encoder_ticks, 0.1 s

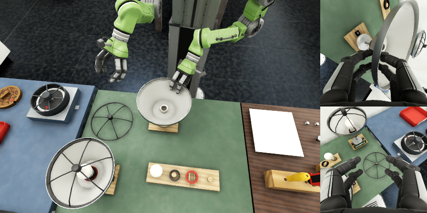R joints -4 -53 79 99 131 104 -101, 478 -245 340, 62 -25 -74, -38 -93 0, 57, tips 18 -37 146, 18 36 147, -18 36 147, -18 -36 147. L joints -42 -44 26 124 142 76 0, 372 22 199, 66 -25 -71, 65 -28 70, 2, tips 18 9 146, 18 -9 146, -18 -8 145, -18 10 147. Torso joints 814. Base. Camera 845 98 890, -46 -16 -88, -29 96 -2
2007,1446,2944,3174,3535,3230,893,57,18,-37,146,18,36,147,-18,36,147,-18,-36,147,1572,1548,2346,3456,3667,2911,2044,2,18,9,146,18,-9,146,-18,-8,145,-18,10,147,814,0,0,2048

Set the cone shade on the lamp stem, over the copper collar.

2007,1446,2944,3175,3535,3230,893,58,18,-38,146,18,37,147,-18,37,147,-18,-37,147,1572,1548,2346,3456,3666,2911,2044,28,19,25,146,18,-25,146,-18,-24,146,-18,26,146,814,0,0,2048
